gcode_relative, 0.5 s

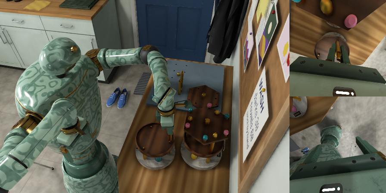R 274 -201 245, 0 0 -100, 0 -100 0, 110. L 561 36 201, 12 4 -99, 31 -95 0, 15. Base. Camera 744 -541 1016, -32 63 -71, 91 41 -5

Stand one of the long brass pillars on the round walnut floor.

T2 G91 G1 X0.8 Y-0.7 Z-1.0 A0.0 B0.0 C0.0 S0.0
